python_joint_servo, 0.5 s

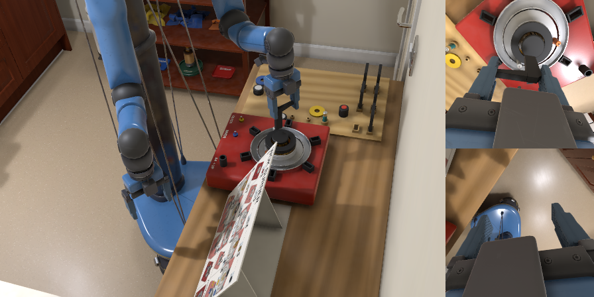R joints 40 11 103 0 -111 -20, 403 -487 146, 4 -4 -100, -34 -94 2, 94. L joints -29 29 89 -1 -112 6, 543 -37 213, 9 -4 -100, -39 -92 0, 63. Torso joints 838. Base. Camera 1166 -1031 1259, -46 52 -71, 80 60 -8
right.servo_j([0.698, 0.190, 1.804, -0.002, -1.942, -0.353])
right.gripper.move(0.094)
left.servo_j([-0.506, 0.500, 1.553, -0.012, -1.953, 0.099])
left.gripper.move(0.063)
torso.move(0.838)
base.move(0.000, 0.000, 0.000)

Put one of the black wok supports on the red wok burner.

right.servo_j([0.698, 0.189, 1.806, -0.002, -1.943, -0.353])
left.servo_j([-0.706, 0.507, 1.367, -0.002, -1.792, 0.007])
left.gripper.move(0.054)
